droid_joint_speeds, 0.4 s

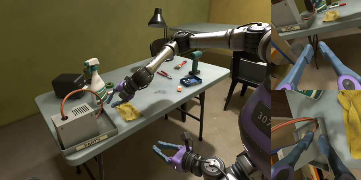R joints 80 49 -97 92 -147 59 172, 663 -337 94, 72 -21 -67, -64 19 -75, 13. L joints 39 24 -80 98 -31 -23 -104, 486 -80 30, 63 -75 -21, -77 -64 0, 14. Torso joints 163. Camera 582 389 548, -5 -88 -48, -99 9 -7

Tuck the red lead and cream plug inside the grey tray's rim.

[-0.03, 0.03, 0.02, -0.15, 0.04, -0.15, -0.11, 0.87, 0.00, 0.00, 0.00, 0.00, 0.00, 0.00, 0.00, 0.86, 0.000]
